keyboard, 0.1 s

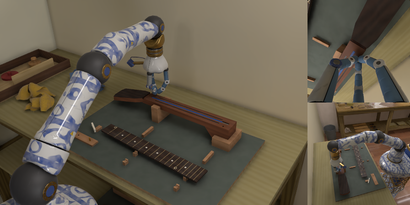R -21 668 1151, 0 100 0, 56 0 83, 1, tips 0 -9 146, 6 3 146, -8 4 146. Base. Camera 777, -2 53 85, 100 5 0

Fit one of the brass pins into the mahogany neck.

> x1
